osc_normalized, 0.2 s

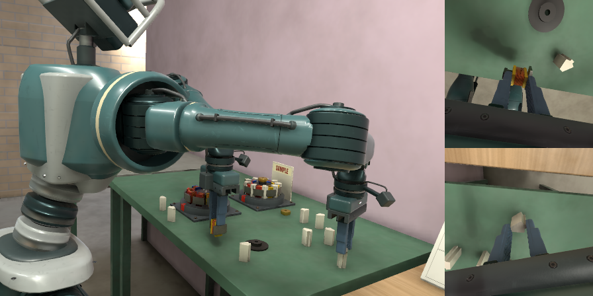R 454 -402 871, 1 -1 -100, -99 -14 -1, 24. L 278 -164 901, 1 0 -100, -20 -98 0, 23. Base. Camera -286 -784 1206, 67 73 -16, 74 -67 5

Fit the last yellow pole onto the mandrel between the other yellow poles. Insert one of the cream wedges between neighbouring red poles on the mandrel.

[0.000, 0.000, 0.000, 0.000, 0.000, 0.000, 1.00, 0.179, 0.196, 0.147, -0.002, 0.002, 0.163, 1.00, 0.000, 0.000, 0.000]
